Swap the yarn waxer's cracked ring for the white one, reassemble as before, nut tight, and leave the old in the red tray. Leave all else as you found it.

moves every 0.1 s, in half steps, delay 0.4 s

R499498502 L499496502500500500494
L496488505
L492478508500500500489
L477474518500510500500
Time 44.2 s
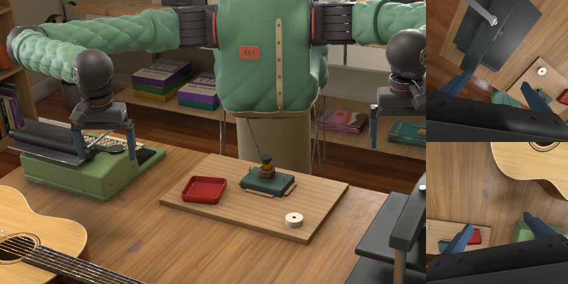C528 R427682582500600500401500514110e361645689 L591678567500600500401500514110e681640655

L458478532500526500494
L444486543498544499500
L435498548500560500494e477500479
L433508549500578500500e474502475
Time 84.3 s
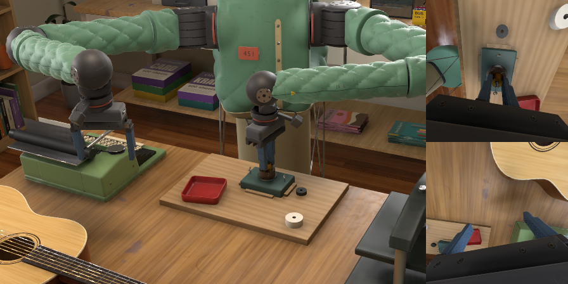C528 R426682582500600500401500514110e362645689 L520718622500600500438500422021e646658628

L502478501
L502458501
L501444503
L500442504
L489450510
L474470519e466484487
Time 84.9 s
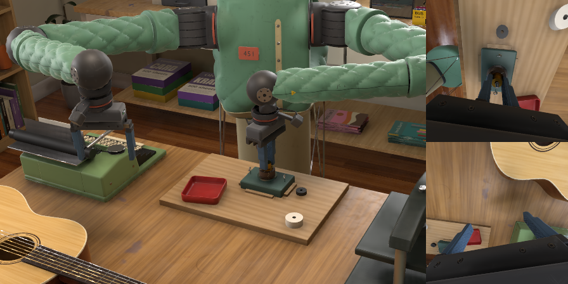C528 R426682582500600500401500514110e362645689 L520716622500600500438500422021e646658628

L457500529e452498479
L442524538e438514473
L440546542e431526472
L444560539500500500500
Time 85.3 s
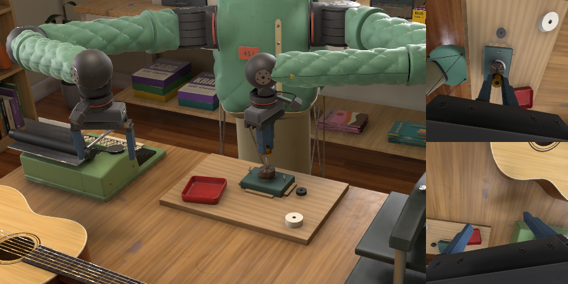C528 R426682582500600500401500514110e361645689 L518705623500600500438499422021e643651628

L456570531
L468576523
L485568515
L494552508
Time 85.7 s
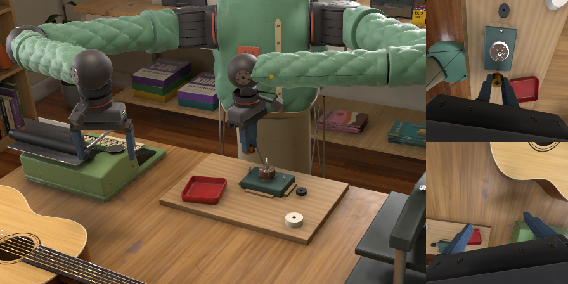C528 R426682582500600500401500514110e362645689 L506712631500600500438500422021e630654622

L498532504
L499516502500500500521
L501504503e496502498
Le498502499
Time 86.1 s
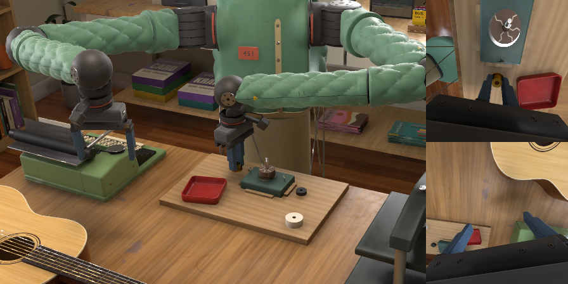C528 R427682582500600500401500514110e362645689 L500727635500600500438500422021e624663620

hold
hold
hold
hold
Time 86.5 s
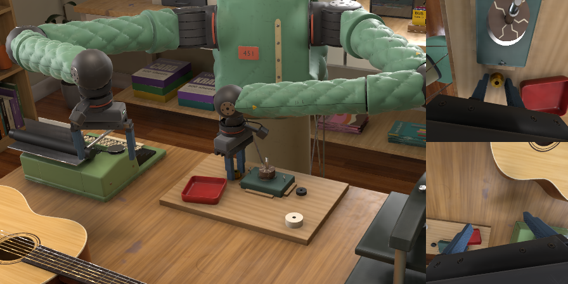C528 R426682582500600500401500514110e361645689 L499731635500600500438500422042e623664620

hold
hold
L502476501
L504454500500500500506
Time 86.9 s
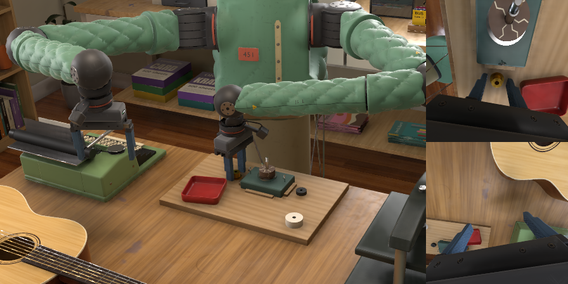C528 R426682582500600500401500514110e362646689 L499731635500600500438500422042e624664620

L511438494
L523432488499500502512
L543428477e546468516
L561430465500500500506e560466522
L571442457
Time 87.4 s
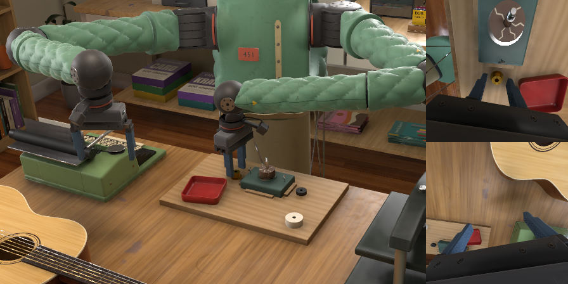C528 R426682582500600500401500514110e362646689 L500727635501600500438500422042e624662620

L571460457
L553482469
L535500480
L517506492
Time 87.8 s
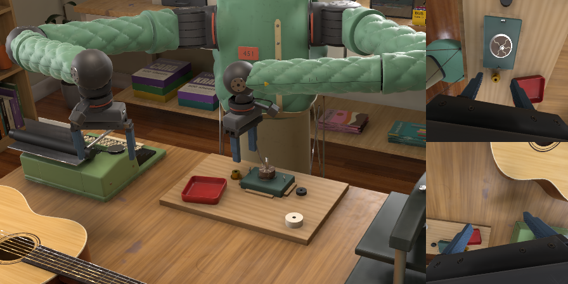C528 R427682582500600500401500514110e362645689 L508712630500600500438500422060e634654624

hold
L502498501
hold
hold
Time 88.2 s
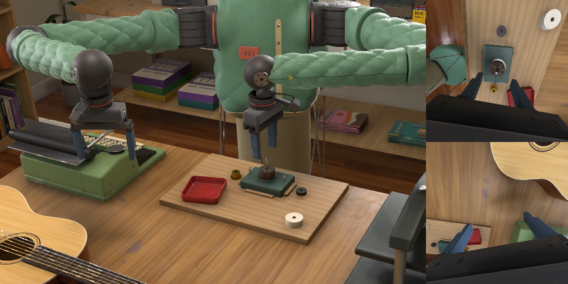C528 R426682582500600500401500514110e361645689 L519708622500600500438500422060e645653628

hold
L501516503
L501536503
L502548501
L502552501
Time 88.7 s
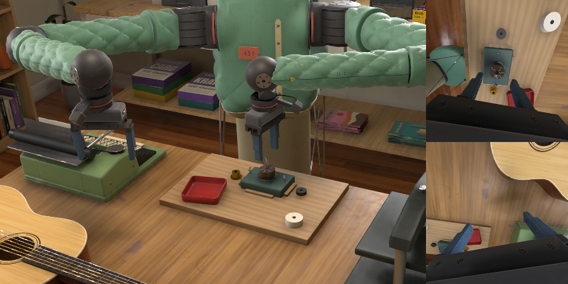C528 R427682582500600500401500514110e362645689 L520708622500600500438500422060e646653629

L504544502e497526497
L503530503e495514498
L501514503e493514497
Le493510497
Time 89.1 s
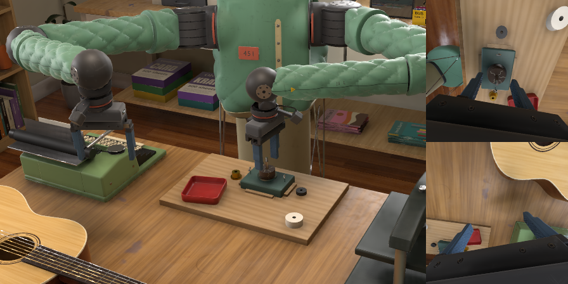C528 R426682582500600500401500514110e362645689 L520717622500600500438500422060e646657628

L502496501
L504500502500500500460
L502498501500500500460
L502498501500500500460
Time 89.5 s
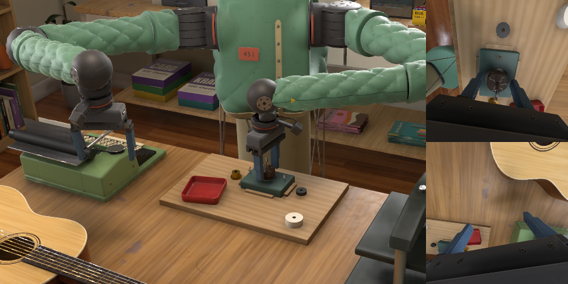C528 R426682582500600500401500514110e361645689 L520723622500600500438500422060e645660628

L501496503500500500460
hold
hold
hold
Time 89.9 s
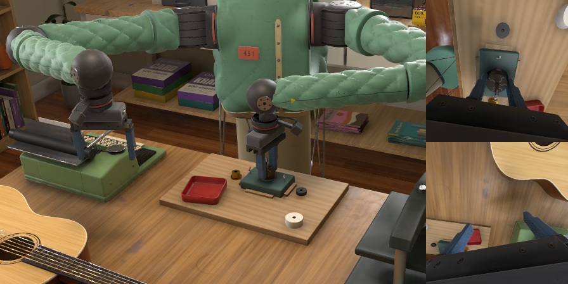C528 R426682582500600500401500514110e361645689 L520723622500600500438500422041e645660628

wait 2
L502482501
L502464501
L503450503
L503444503
L502442501
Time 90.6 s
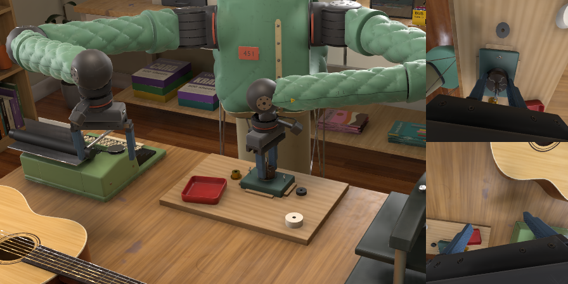C528 R426682582500600500401500514110e362645689 L520722622500600500438500422041e645660628

L497448501
L477464499
L450486494e447496477
L423508491e420502467
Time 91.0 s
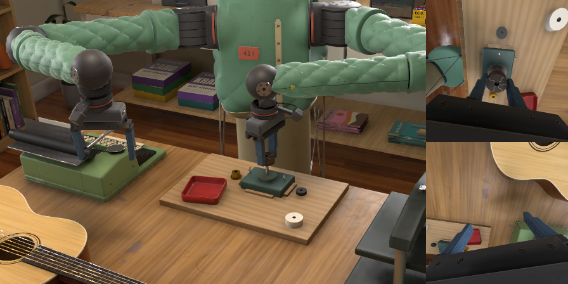C528 R426682582500600500401500514110e361645689 L520711622500600500438500422041e646655629

L407520488e402512464
L401528487e397518466
L401534487
L408538490
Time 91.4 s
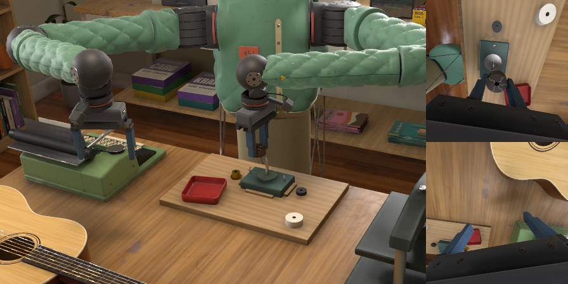C528 R426682582500600500401500514110e361645689 L510707621501600500438501422041e635652624

L416540492
L440538493
L462532497
L486516498
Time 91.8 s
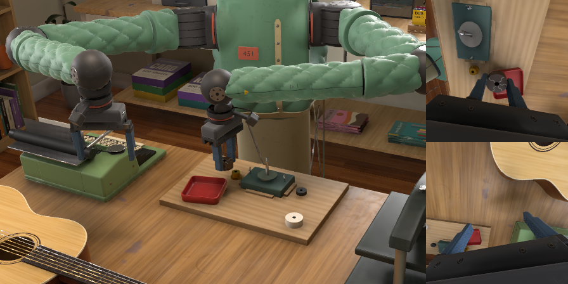C528 R426682582500600500401500514110e362645689 L491714618501600500438501422041e619654619

L497502501
hold
hold
L502508501
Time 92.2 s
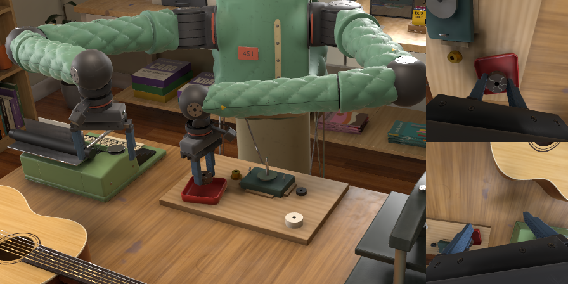C528 R426682582500600500401500514110e362645689 L478722616501600500438500422041e604660617

L502520501
L502528501e496518498
L502528501
L502522501
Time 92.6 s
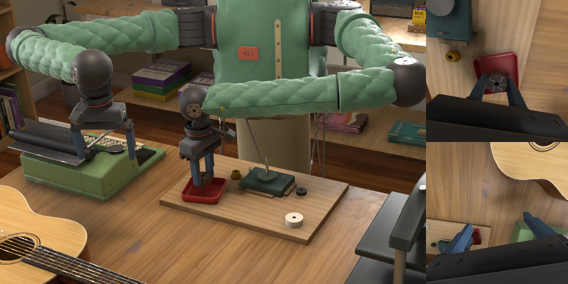C528 R426682582500600500401500514110e362645689 L478723616500600500438500422041e604660617

L501514503
L501508503
L501504503500500500512
hold
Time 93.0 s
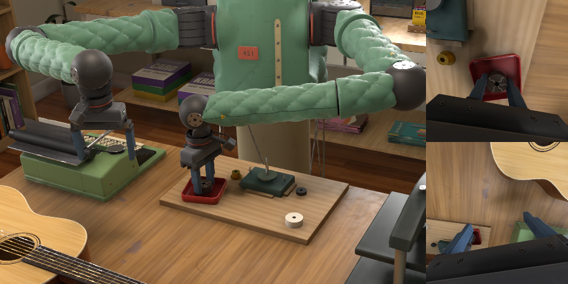C528 R426682582500600500401500514110e362645689 L478729616500600500438500422041e604663616

hold
hold
hold
hold
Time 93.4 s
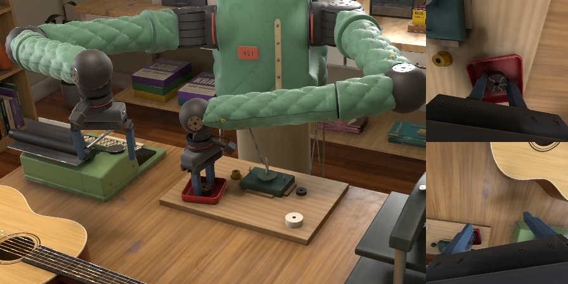C528 R426682582500600500401500514110e362645689 L478730616500600500438500422041e604664616

hold
hold
L504496502
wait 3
L501472503
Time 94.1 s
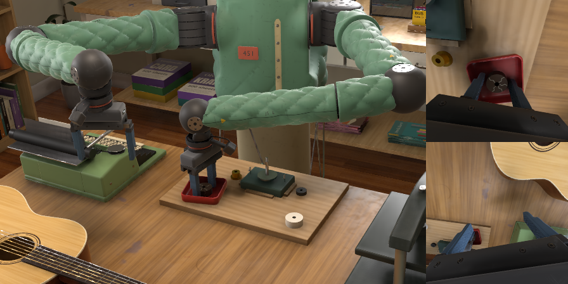C528 R426682582500600500401500514110e362645689 L478731616501600500438500422053e604664616

L504452500
L523454488
L544470474499500502503
L565478456e557492510
L578484447500500500500
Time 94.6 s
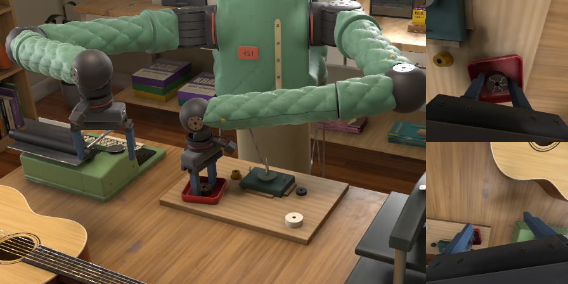C528 R426682582500600500401500514110e362645689 L478727616500600500438500422053e604661616

L587486440
L587490442
L589492441
L587494442500500500503e557502519
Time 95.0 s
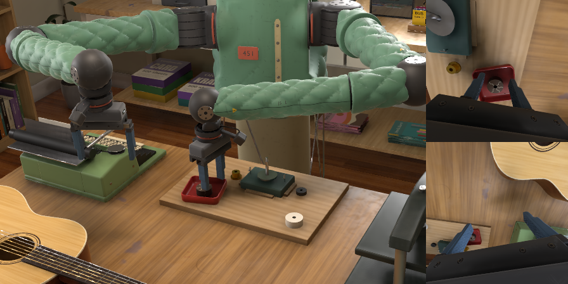C528 R427682582500600500401500514110e362645689 L487722611500600500438500422055e613659618

L584494443
L587494442
L586498444
L580502447
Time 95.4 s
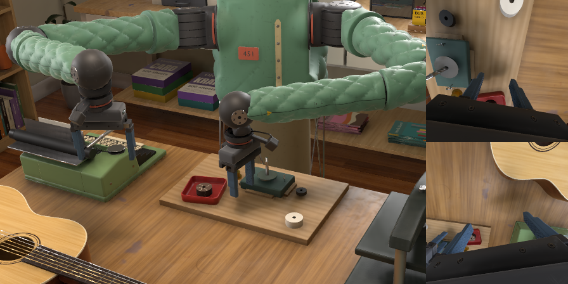C528 R426682582500600500401500514110e362645689 L505720597500600500438500422056e629659622

L561504459e526506511
L541506472
L521502487
L507500499
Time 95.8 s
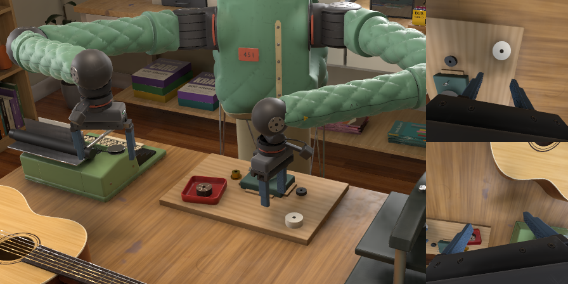C528 R426682582500600500401500514110e362646689 L526720583500600500438500422059e646660628

hold
hold
hold
L501512503
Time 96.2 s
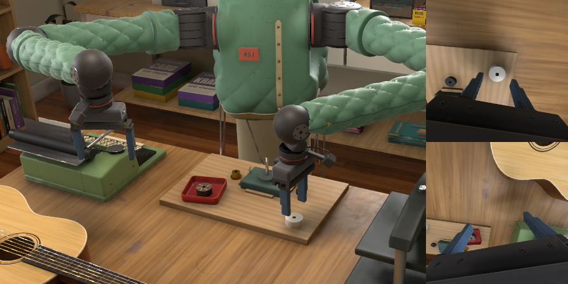C528 R426682582500600500401500514110e361646689 L533721578500600500438500422059e649660630

L499528502
L499536502
L502536501
L502528501
L502518501
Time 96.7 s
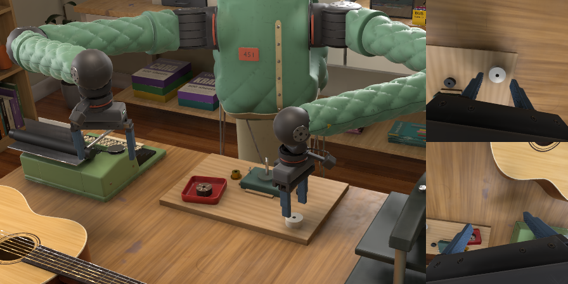C528 R426682582500600500401500514110e362646689 L533724578500600500438500422059e648662629

L501508503
hold
hold
L502496501500500500460
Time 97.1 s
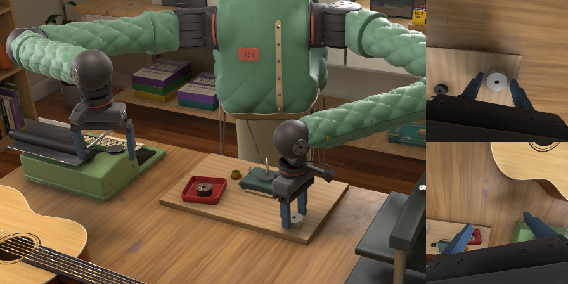C528 R426682582500600500401500514110e362646689 L533731577500600500438500422059e648665629

L502496501500500500460
L502496501500500500460
L501498503500500500490
L501498503500500500490
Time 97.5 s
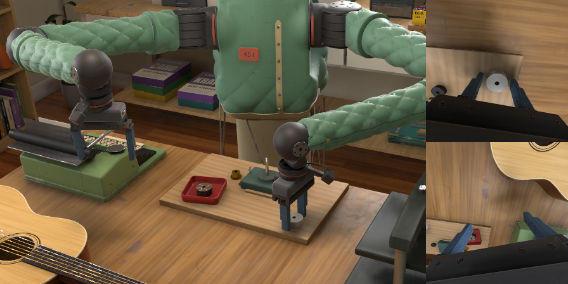C528 R426682582500600500401500514110e361646689 L533731578500600500438500422059e648666629

L504496502500500500490
L504496502
hold
hold
hold
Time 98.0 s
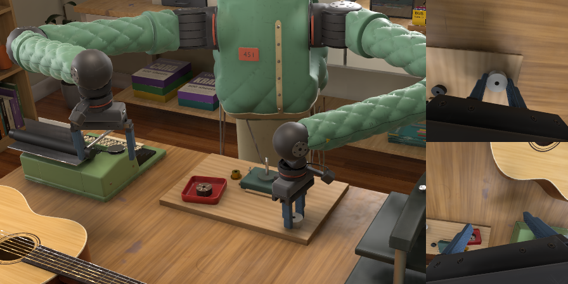C528 R426682582500600500401500514110e362646689 L533731578500600500438500422040e648666629

hold
L501486503
L500474504
L496460520e493484497
L491454540
L485448559
L481448574
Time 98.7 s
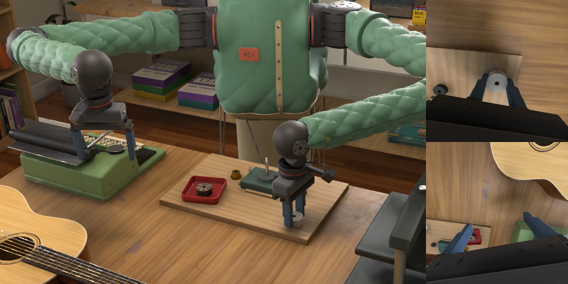C528 R426682582500600500401500514110e362646689 L533729578500600500438500422040e648665629

L478444584e492476499
L477448588
L477452588
L477456588
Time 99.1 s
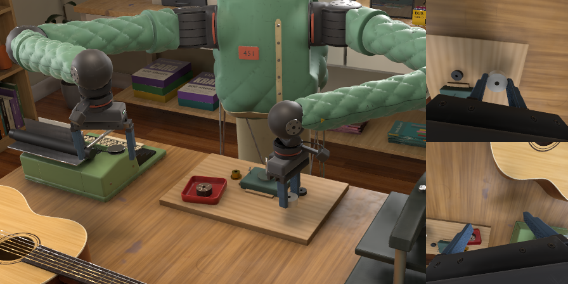C528 R426682582500600500401500514110e361645689 L529719589500600500438500422040e649659630

L477464588
L478476584e482486492
L484494563
L492510534
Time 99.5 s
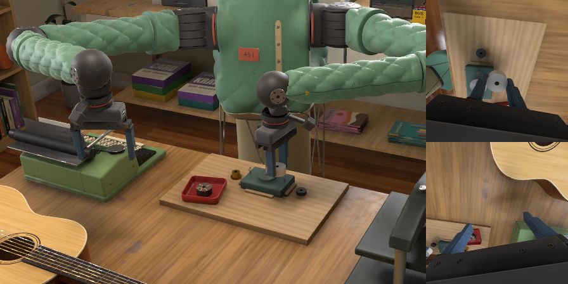C528 R426682582500600500401500514110e362646689 L524709608500600499438500422040e648654630

L498512514
hold
hold
hold
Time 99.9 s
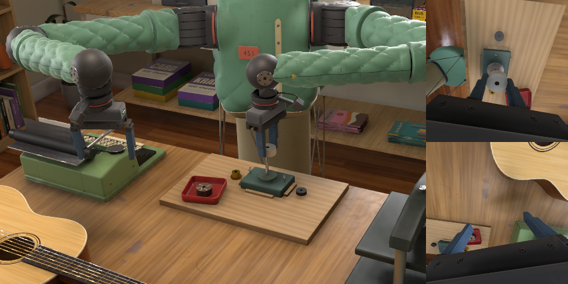C528 R426682582500600500401500514110e362645689 L520707622500600500438500422040e646652629

L500506504
L500516504
L501520503
L502518501
L502514501
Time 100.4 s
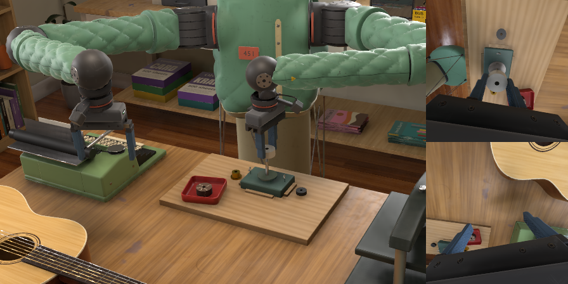C528 R426682582500600500401500514110e362645689 L520708622500600500438500422040e646652629

L502508501
L501504503
hold
hold
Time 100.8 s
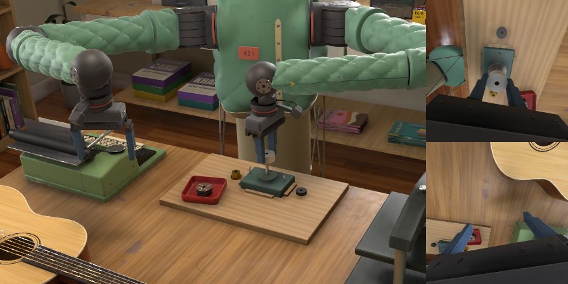C528 R426682582500600500401500514110e362645689 L520712622500600500438500422040e646654628

hold
L502508501
L502520501
L503530503
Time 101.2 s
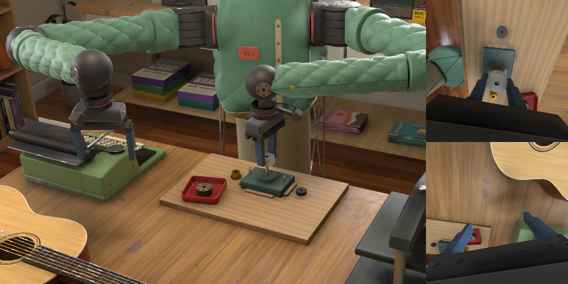C528 R426682582500600500401500514110e361645689 L520714622500600500438500422040e645655628

L503532503
L502526501
L502516501
L501508503
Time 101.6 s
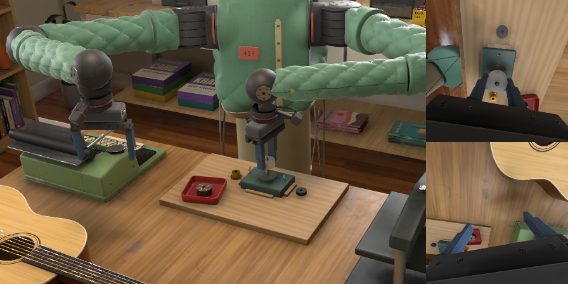C528 R426682582500600500401500514110e362645689 L520718622500600500438500422040e645658628

L501504503500500500513
hold
hold
hold
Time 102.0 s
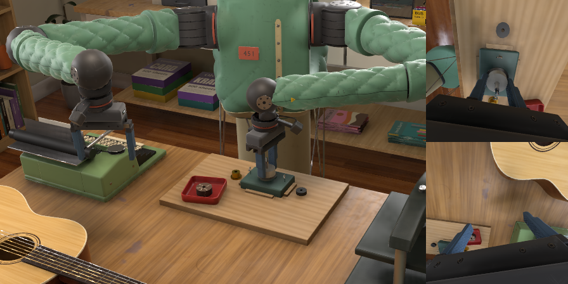C528 R426682582500600500401500514110e361645689 L520723622500600500438500422040e645660628

hold
hold
hold
hold
hold
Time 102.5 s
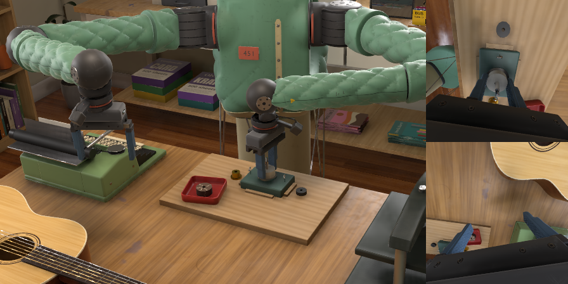C528 R426682582500600500401500514110e362645689 L520723622500600500438500422043e645660628

hold
L504476502
L504452502e496478500
L501438503e496470500
L498436504499500502497e496474500
L489452510
L477474518
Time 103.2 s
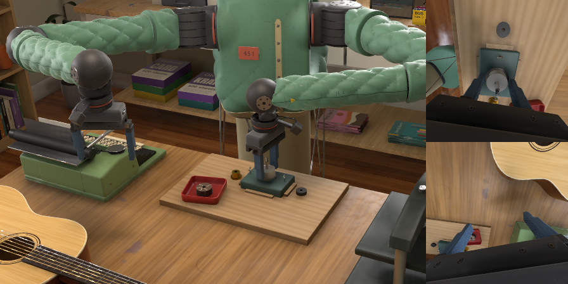C528 R426682582500600500401500514110e361645689 L520720622500600500438500422053e646658628

L454500530
L439522541500500500496
L432538547
L438544543e426522474
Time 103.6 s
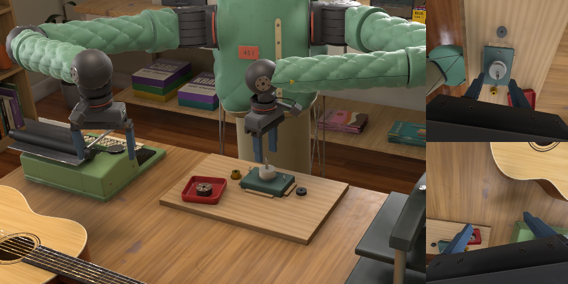C528 R426682582500600500401500514110e361645689 L519710623500600500438500422050e645653628

L456540531
L476530520
L492514509
hold
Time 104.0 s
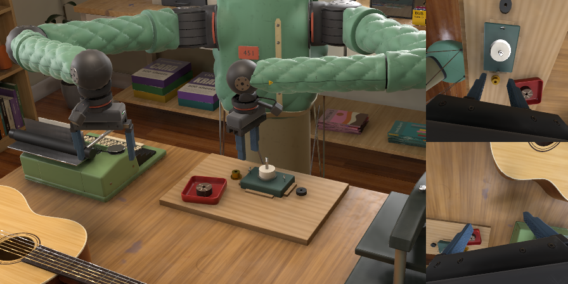C528 R426682582500600500401500514110e362645689 L505715632500600500438500422046e628655622

hold
hold
hold
L499512502
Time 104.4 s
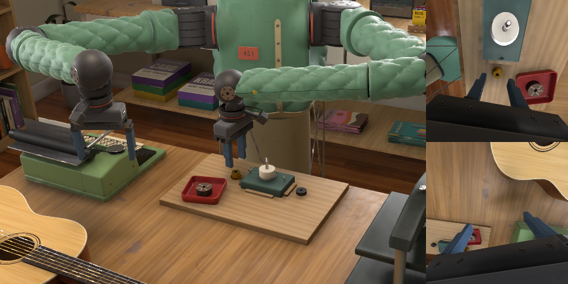C528 R427682582500600500401500514110e362645689 L500721635500600500438500422046e624657621

L499526502
L502534501
L502534501
L502530501
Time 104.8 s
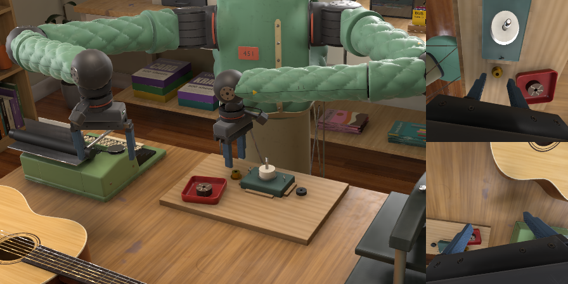C528 R426682582500600500401500514110e362645689 L499721635500600500438500422046e624658620

L501520503
hold
hold
L502498501500500500460
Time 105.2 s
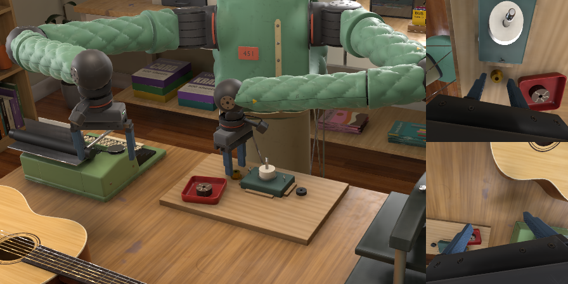C528 R426682582500600500401500514110e362645689 L499729635500600500438500422046e624663620

L502498501500500500460
L504498502500500500460
hold
hold
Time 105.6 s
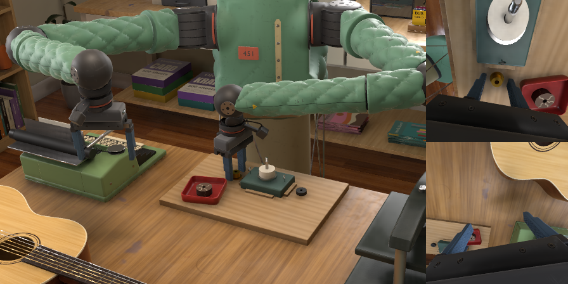C528 R426682582500600500401500514110e362645689 L499731635500600500438500422046e624664620

hold
L501486503
L501470503
L507444499e505474502
